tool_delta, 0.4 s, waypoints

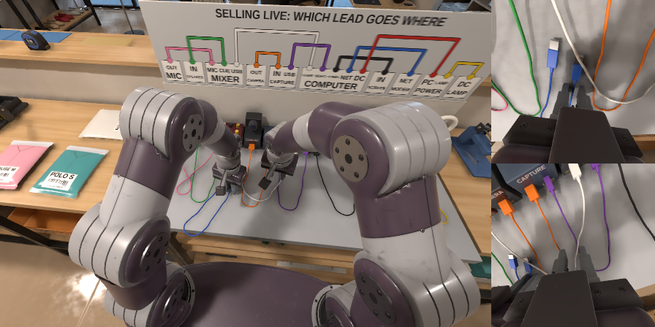R 104 577 411, 9 96 25, 94 0 -34, 25. L -49 640 393, 0 100 2, 92 1 -39, 18. Base. Camera 652, 0 79 62, 100 0 0

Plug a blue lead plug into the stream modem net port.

R500500500 L500500501500500500482 B500500500
